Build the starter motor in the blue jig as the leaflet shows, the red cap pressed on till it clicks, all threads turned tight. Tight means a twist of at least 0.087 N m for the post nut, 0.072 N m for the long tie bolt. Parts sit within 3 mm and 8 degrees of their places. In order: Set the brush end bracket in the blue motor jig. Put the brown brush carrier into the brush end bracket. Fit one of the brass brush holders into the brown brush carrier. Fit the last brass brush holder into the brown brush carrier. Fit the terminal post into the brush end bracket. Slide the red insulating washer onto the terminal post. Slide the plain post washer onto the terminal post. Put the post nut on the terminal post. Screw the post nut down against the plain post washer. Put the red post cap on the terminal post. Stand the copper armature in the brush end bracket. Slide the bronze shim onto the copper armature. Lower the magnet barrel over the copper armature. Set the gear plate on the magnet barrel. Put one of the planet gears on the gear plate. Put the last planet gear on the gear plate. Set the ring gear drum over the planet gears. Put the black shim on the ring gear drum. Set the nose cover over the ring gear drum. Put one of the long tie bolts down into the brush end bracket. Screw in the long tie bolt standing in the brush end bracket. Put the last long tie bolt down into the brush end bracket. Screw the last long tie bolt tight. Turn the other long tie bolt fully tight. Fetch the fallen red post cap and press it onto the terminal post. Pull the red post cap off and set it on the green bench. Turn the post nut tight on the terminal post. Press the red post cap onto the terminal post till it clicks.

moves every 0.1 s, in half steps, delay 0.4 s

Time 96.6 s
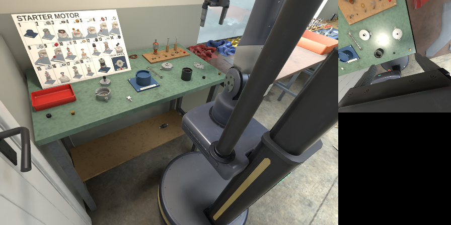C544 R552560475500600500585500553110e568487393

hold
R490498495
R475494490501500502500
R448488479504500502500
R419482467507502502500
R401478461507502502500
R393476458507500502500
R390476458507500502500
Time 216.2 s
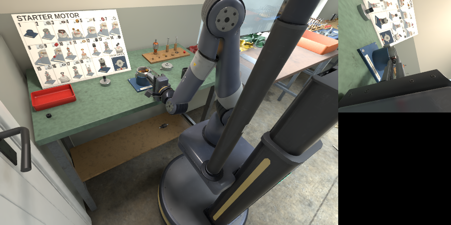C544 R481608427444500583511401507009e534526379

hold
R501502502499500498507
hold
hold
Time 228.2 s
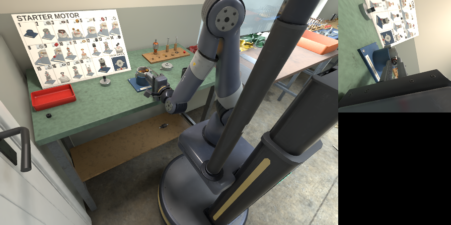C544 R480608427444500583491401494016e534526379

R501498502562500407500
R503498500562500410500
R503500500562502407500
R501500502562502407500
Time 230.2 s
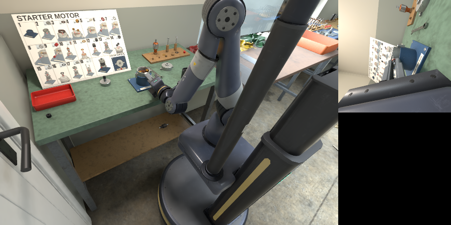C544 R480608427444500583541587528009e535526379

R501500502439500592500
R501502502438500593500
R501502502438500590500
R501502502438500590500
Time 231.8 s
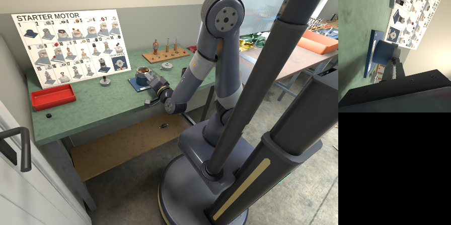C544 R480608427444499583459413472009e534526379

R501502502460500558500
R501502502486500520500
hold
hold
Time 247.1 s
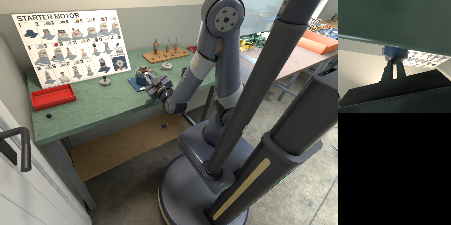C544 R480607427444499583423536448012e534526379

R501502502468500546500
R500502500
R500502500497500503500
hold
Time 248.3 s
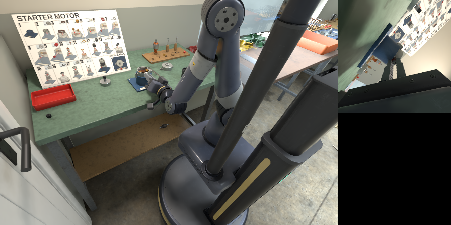C544 R480607427445500583427452451012e534526379

hold
hold
R500500503499500498510
R500500503499500498504
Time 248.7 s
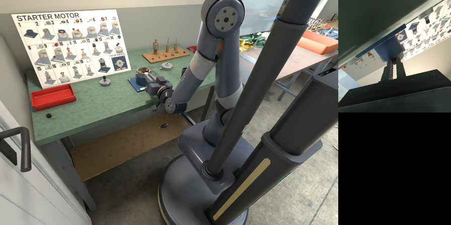C544 R480607427444499583420477445012e534526379

hold
hold
hold
hold
hold
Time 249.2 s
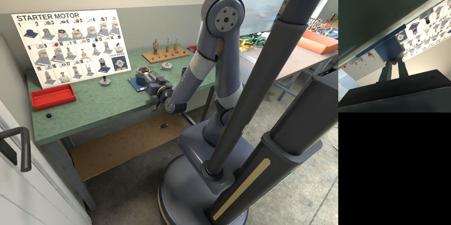C544 R480607427444500583419477445021e534526379

hold
hold
hold
hold
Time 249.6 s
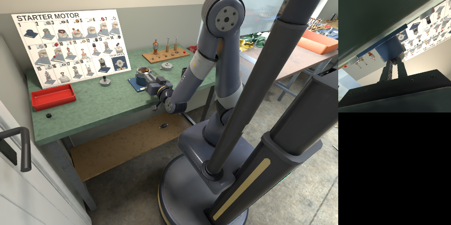C544 R480608427444500583419477446016e534526379

hold
hold
hold
R503498492
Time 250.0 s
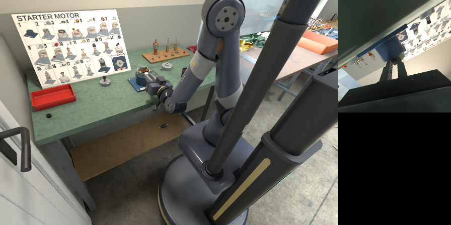C544 R480608427444500583419477446016e534526379

R510498484
R522498470500500500500
R532494467500506503500
R535484491495520512500
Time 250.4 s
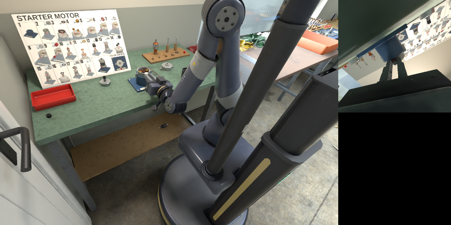C544 R480608427445500583419477446016e534526379

R531470526490536522507
R532458568485554534500
R537452598480570544500
R544454610478578548500
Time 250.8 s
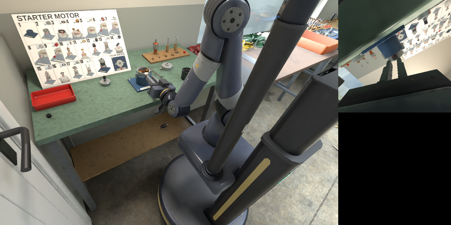C544 R484607422446500584418476447016e536525375

R553460608476582549500
R559468605473584555500
R560476601472584556500
R560484594472580556500
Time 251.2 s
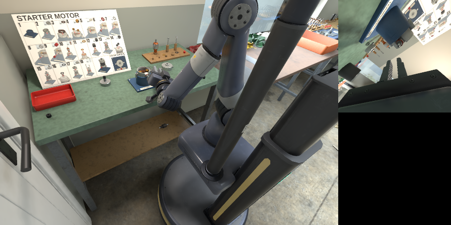C544 R491599434482501598414452484016e541523379

R554492591470580557500
R548500593470578560500
R542506595473572560500
R536512601476566561500
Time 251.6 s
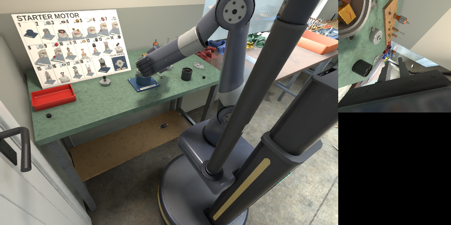C544 R503592457537525589448426542023e543523388

R531514600477560559500
R531518600480554557500
R532520605485548553500
R536524603488540550500
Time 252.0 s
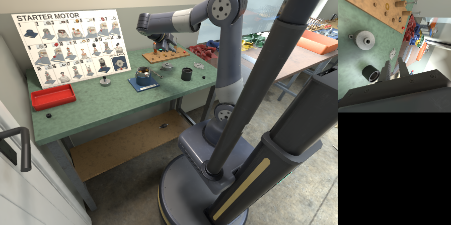C544 R513592477559564549516431571023e542525401

R543526603491536548500
R547530597492532543500
R547536592493528538500
R538546575496520530500
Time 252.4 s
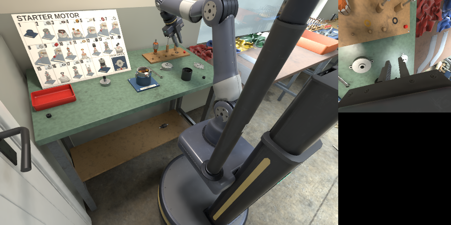C544 R519596500539591514569461561023e543533421

R525550557497514521500
R509540532499508511500
R500528513
R498510501
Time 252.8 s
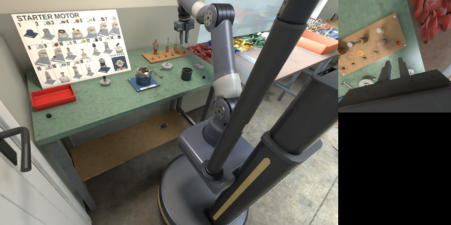C544 R528603521510600501590491543023e550544441

hold
hold
hold
hold
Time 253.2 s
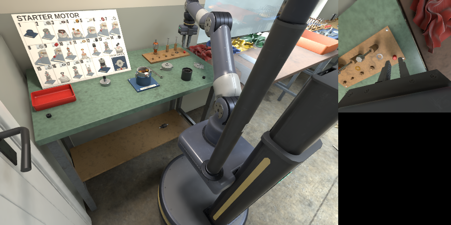C544 R531612530499600499593501536023e553551448

hold
hold
R500498494
hold
R500498497
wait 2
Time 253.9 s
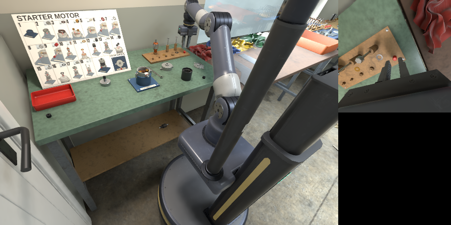C544 R531612530500600499593501536023e553551448

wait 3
R502508499
R502518499
R503530497
R503536497501498502500
R502528499
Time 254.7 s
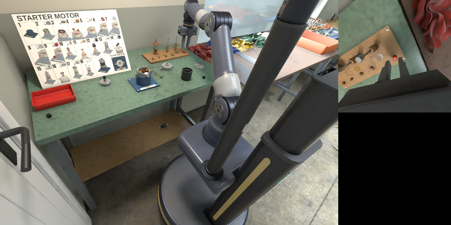C544 R531612529500600499593501536023e553551448

R502514499
hold
R502500499
R502498499500500500486
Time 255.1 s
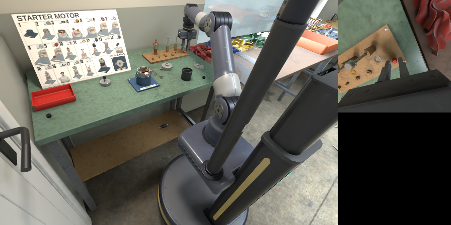C544 R531619529499600499593501537023e553551448

hold
hold
hold
hold
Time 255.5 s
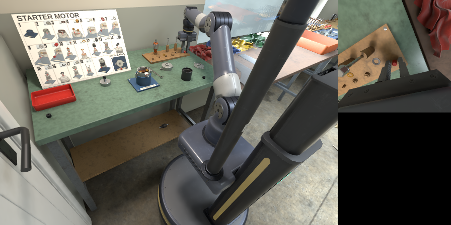C544 R532621529499600500593501537023e553551448

R500498497500500500496
R500498497500500500504
hold
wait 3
R502492499
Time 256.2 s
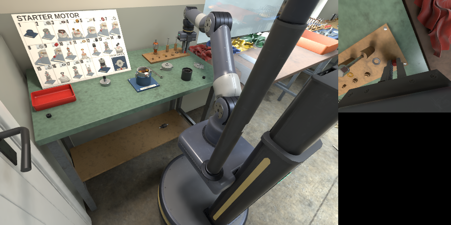C544 R531621529499600499593501537013e553551448

R500482497502500499500
R493472485502494493500
R481466469501486486500
R467466444502476475500
R458468423504466465500
R454468410506456458500
R456468403508450454500
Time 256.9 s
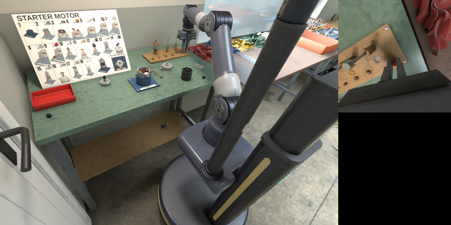C544 R531617528501600500592499539013e552550447

R461466399510446450500
R466464402511444448500
R468464404514440446500
R469462405516436444500
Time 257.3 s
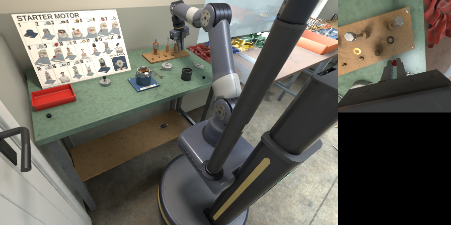C544 R522611513524597507577476559013e545540434

R467460407517430443500
R467462410520428443500
R460466410523424444500
R457470413524424445500
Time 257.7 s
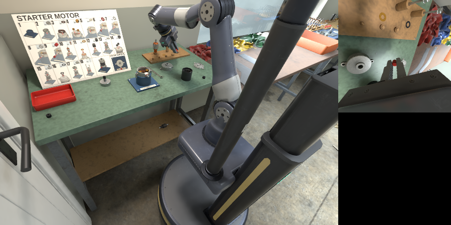C544 R514603492552579532531448580013e539531414

R454474413524422445500
R452482410525422447500
R451490403528422450500
R450498395528422452500
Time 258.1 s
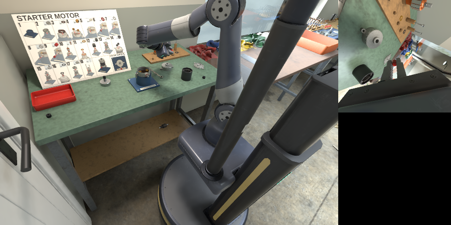C544 R506595472550548572461437568013e542524396

R454506392528422452500
R462516391528426455500
R471534399526434462500
R479548418521446469500
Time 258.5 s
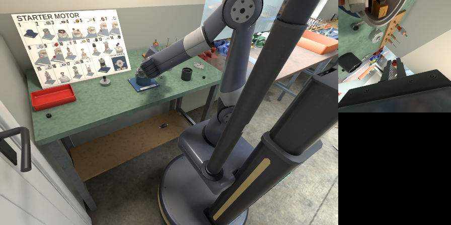C544 R495591451510516598412455517013e548521384

R485560452513466481500
R490560485505484490500
R490544503502494496500
R494524511
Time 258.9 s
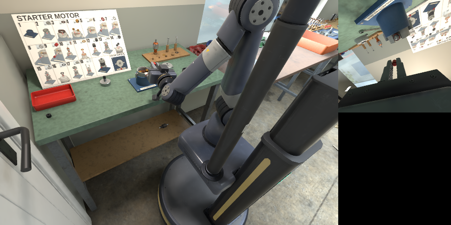C544 R487595427459501591409489459013e552520378

hold
R501502504
hold
hold
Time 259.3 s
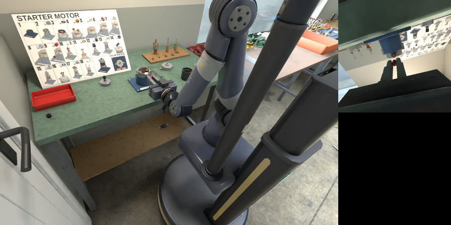C544 R484607421444500583417501444013e538524376

hold
hold
hold
hold
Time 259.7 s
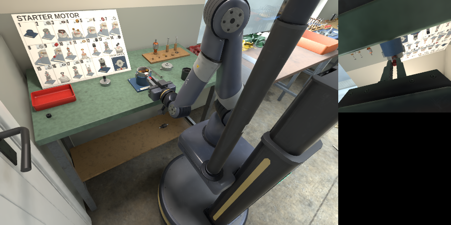C544 R484608422444500583417500444013e536525376

R503498503
hold
R501500502
hold
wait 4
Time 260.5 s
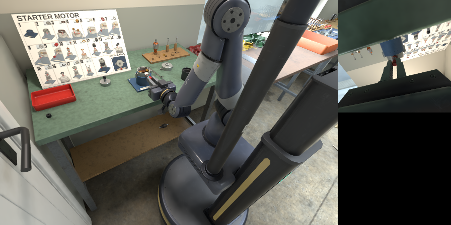C544 R484608422444500583417500444013e536525376

hold
hold
hold
R501500502500502500500
R500500500500504500500
R500500500500504500500
R500500500501504502500
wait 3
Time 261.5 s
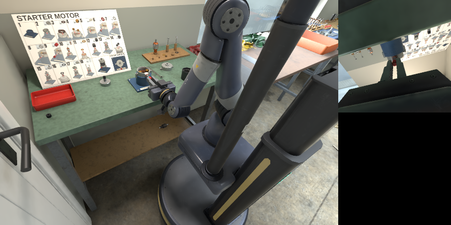C544 R483608422445500584416500445013e535525376

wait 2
R500500503
R498500507497500500500
R497500508
R498498507
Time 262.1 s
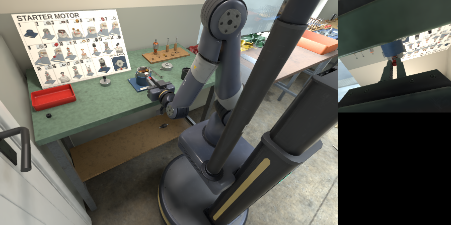C544 R483608422447500585415500447013e534526375

R498498507
R498498507
hold
hold
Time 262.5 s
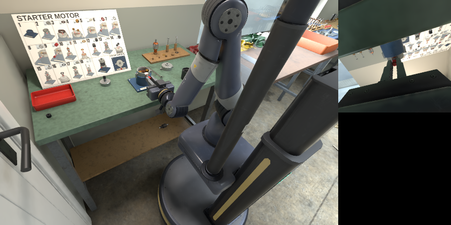C544 R482608423447501585415500447013e534526376

hold
R500500503
R498500507
R496500511
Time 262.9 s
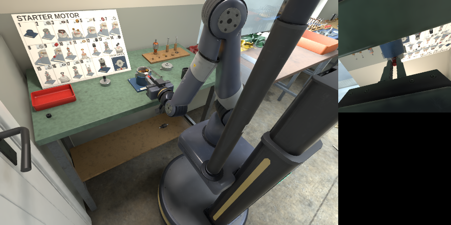C544 R482608424447501585415500447013e534526377

R496500511
R495500510500500500500
R496500511
R496502511
hold
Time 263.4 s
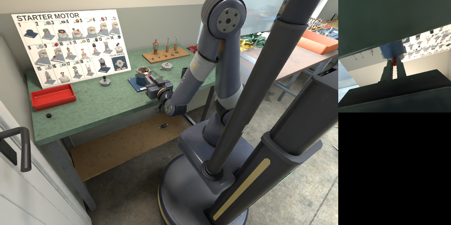C544 R481608425447500585415500447013e534526377

hold
hold
R497500508
R500500506
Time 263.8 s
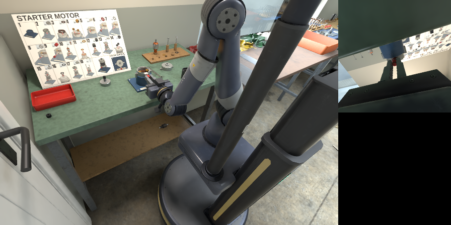C544 R481608425446500584416500446013e534526378

R501500502
R504500499
R504500499
R504500499
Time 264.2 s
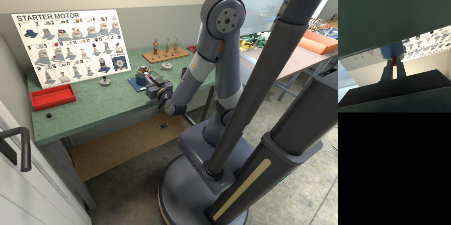C544 R481608425447500584416500447013e534526377

hold
hold
hold
hold
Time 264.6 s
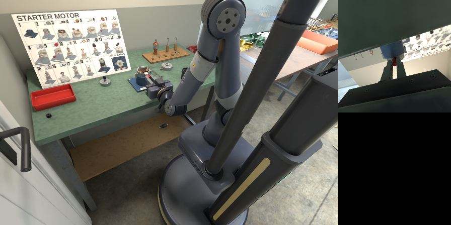C544 R481608425447500585415500447013e534526377

R501500502
R500500503
hold
R500500503
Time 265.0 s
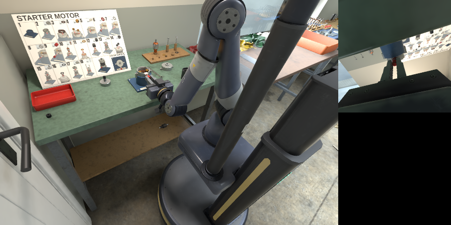C544 R482608424447500585415500447013e534526377

hold
hold
R501500502500500500510
R501500502500500500506
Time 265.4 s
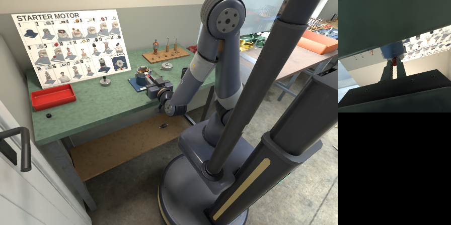C544 R481608425447500585415500447013e534526377

hold
hold
hold
hold
